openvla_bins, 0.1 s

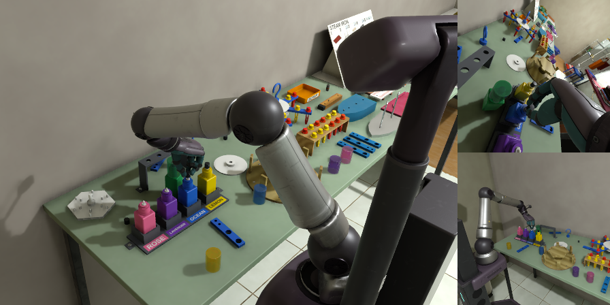R -116 52 1227, 0 82 57, 78 -36 52, 6, tips 15 34 124, 24 54 126, 7 56 125, -10 42 58, -22 41 52. Base. Camera 880, 5 -83 -56

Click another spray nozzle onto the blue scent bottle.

128 129 128 128 128 128 0 128 128 128 128 128 128 128 128 128 128 128 128 128 129 127 128 128 128
